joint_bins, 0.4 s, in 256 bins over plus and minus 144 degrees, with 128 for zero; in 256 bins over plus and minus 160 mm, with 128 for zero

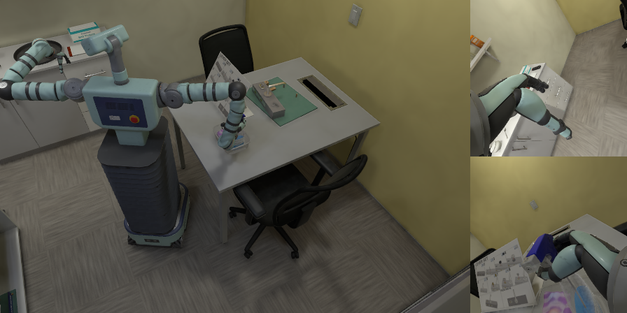R joints -8 105 -93 119 60 127 28, 149 -538 224, 94 28 -18, 30 -95 5, 30, tips 12 19 103, 17 64 105, 3 61 104. L joints -49 84 68 124 113 -80 43, 326 455 388, 1 0 -100, -100 0 -1, 81, tips 13 10 103, 18 -89 104, 3 -89 105. Torso joints 296. Base. Camera -1192 -590 1440, 66 3 -75, 6 -100 2

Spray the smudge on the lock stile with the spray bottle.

128 128 128 128 128 128 128 49 127 127 128 128 128 128 128 128 128 128 128 128 128 128 128 128 255 128 128 128 128 128 128 128 128 128 128 128 128 128
